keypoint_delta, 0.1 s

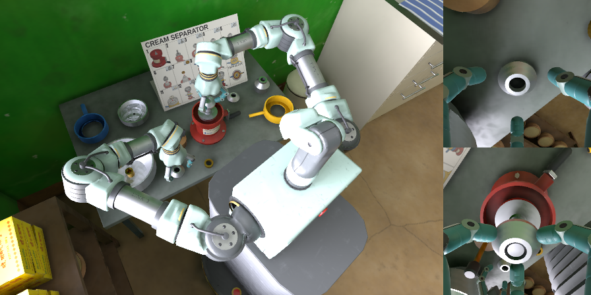R -26 867 668, -3 100 2, 66 3 -75, 49, tips 0 -33 136, 27 16 134, -28 16 134. L -145 1010 467, 0 100 0, 98 0 19, 81, tips 0 48 147, 42 -24 146, -42 -24 147. Base. Camera 1055, 3 88 48, 100 -3 0

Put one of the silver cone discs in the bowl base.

R500534499510500490490499513t500509496i492494496m509493495 L500500500504500501495500499t500500500i500501500m500500500 B500500500
